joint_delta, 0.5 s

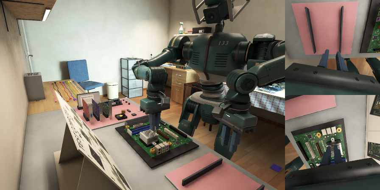R joints 71 11 -71 72 -113 97 -17, 525 -34 120, 0 0 -100, 96 -29 0, 11. L joints 107 43 -123 98 -80 68 18, 476 228 131, -1 1 -100, -52 -85 0, 24. Torso joints 418. Base. Camera 1000 318 443, -71 -63 -31, -66 75 1

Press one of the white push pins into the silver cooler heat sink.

R492482491467489475489489 B500500500
